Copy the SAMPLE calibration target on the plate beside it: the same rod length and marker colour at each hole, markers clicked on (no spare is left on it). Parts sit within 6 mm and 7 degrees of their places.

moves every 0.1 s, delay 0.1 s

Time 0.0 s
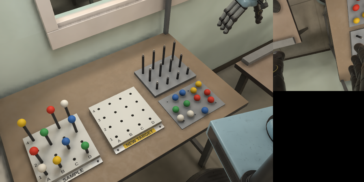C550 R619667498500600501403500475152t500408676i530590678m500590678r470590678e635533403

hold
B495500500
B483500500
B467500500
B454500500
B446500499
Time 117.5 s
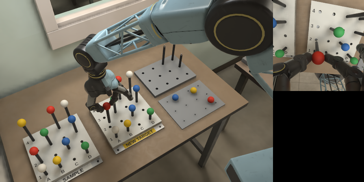C550 R466690398505600503580494560025t500473676i530594676m500522678r470594677e545558345

hold
R500503500
R500506500
R499513500
R499517501
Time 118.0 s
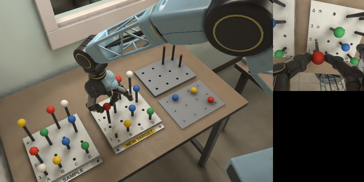C550 R466691399505600503580494560025t500473676i530594676m500522678r470594677e544559345

R500517501
R500514500
R500510499
R500508500
R501506500
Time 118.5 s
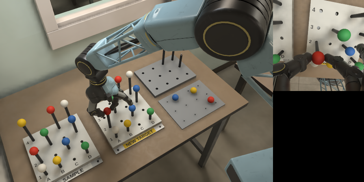C550 R465699399505600503580494560025t500473676i530594676m500522678r470594677e541562347

R501506500
hold
hold
hold
R501500500
hold
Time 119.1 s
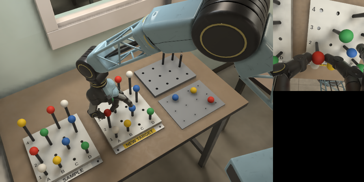C550 R465702399505600503580494560025t500473676i530594676m500522678r470594677e540563347

hold
R501500500
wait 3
R500504500
R500508500t500507498m500489496
R500508500t500502499m500496499
R501505500t500499500m500501500
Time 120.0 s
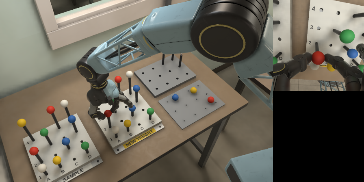C550 R465704399505600503580494560025t500473676i530594676m500522678r470594677e539564347

hold
Rt500499500
Rt500499500m500501500
Rt500497500i500502499m500503500r500502499
Rt500493500i500511494m500508500r500511494
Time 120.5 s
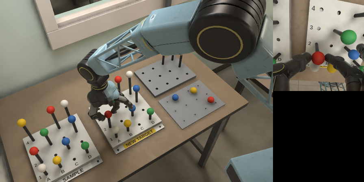C550 R465705399505600503580494560030t500471676i530594676m500525679r470594677e539565347

Ri500517491r500519490
Rt500497500i500522487m500504499r500520488
Ri500517489r500515489
R500498500t500501500i500512491r500506495
R500492500i500507494r500505496
